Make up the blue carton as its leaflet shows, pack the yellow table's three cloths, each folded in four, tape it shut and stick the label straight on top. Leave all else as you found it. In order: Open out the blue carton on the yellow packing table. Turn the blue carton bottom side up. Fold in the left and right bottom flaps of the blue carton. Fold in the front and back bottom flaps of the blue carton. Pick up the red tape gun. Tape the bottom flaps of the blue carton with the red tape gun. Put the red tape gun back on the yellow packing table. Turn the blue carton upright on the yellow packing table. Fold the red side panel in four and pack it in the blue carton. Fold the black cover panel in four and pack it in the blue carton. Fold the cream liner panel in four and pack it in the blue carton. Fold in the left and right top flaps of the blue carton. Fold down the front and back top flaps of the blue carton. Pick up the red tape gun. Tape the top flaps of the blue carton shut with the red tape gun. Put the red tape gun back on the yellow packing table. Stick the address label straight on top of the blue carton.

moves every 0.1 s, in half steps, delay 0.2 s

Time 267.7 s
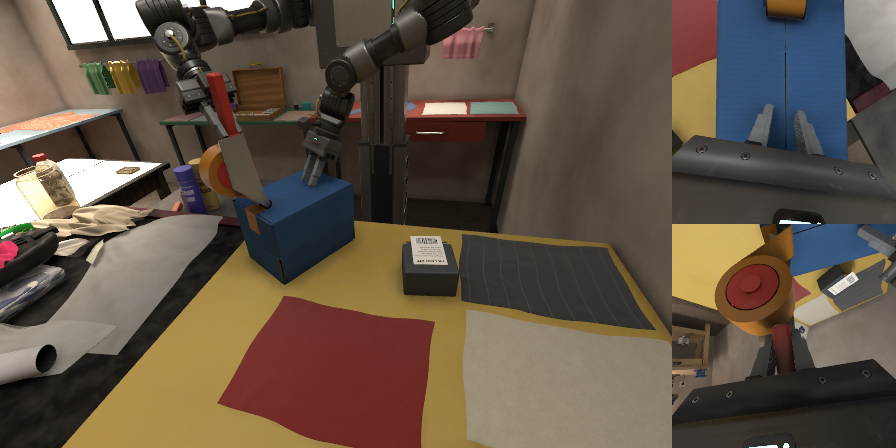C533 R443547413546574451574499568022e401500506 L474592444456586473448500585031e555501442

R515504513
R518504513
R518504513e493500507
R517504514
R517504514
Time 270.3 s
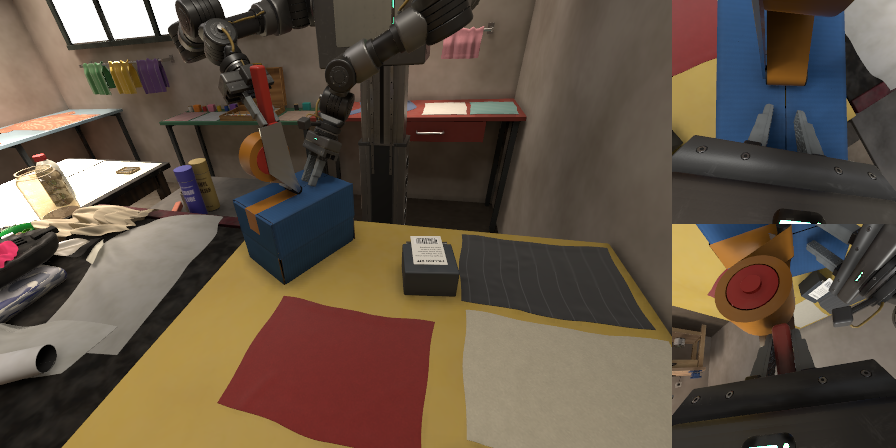C533 R461547429546574451574499568022e396505513 L474592444457586473448500585031e555501442

R510502507
hold
hold
hold
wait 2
R501504498
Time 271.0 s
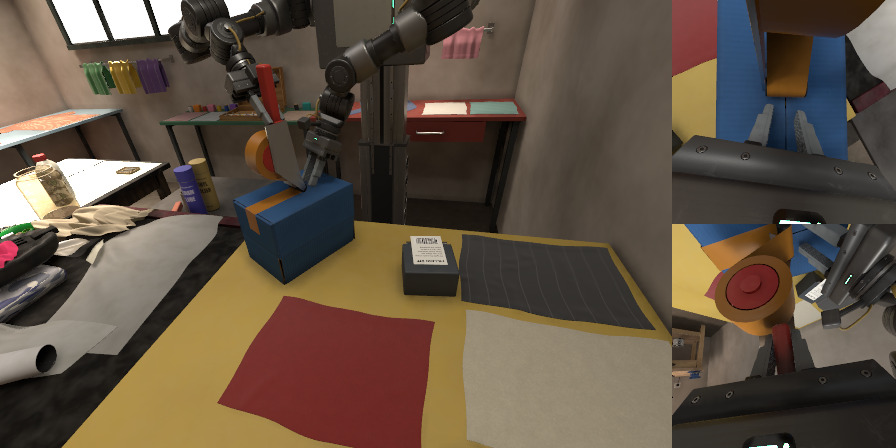C533 R463547431546574451573499568022e396505513 L474592444457586473448500585031e555501442

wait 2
L507488505501500498510
L515478506501502498524
L521476491502512501500
L529486474500524503500
L531488463501532506500
L531490463500532507500e571486477
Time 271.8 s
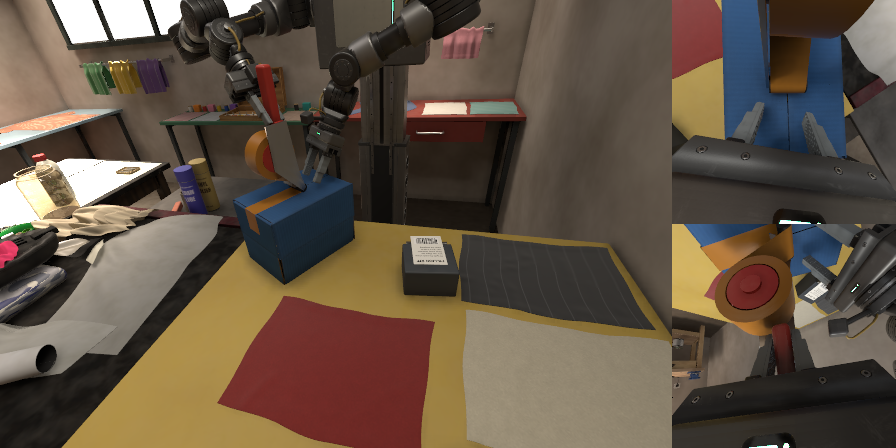C533 R463547431546574452573498568022e396505513 L478588443454586477455500589055e561498439

L531488463500532507500
L524490466500532507505
L504496466500534507500
L483502466500534507500
L471506465500534507500
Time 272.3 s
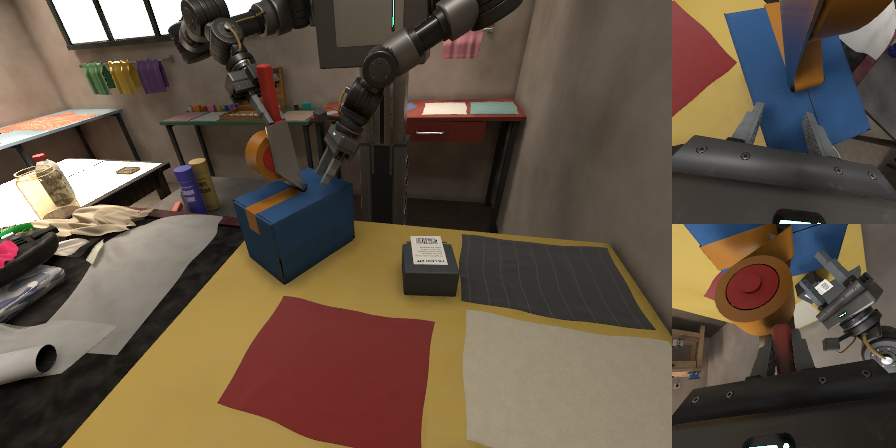C533 R463547431546574452573498568022e396505513 L484586434445583492483498598060e576496435

L468506465500536507500
L468506465500536507500
L470506466500534507500
L470506466500534507500
L472504467500532507500
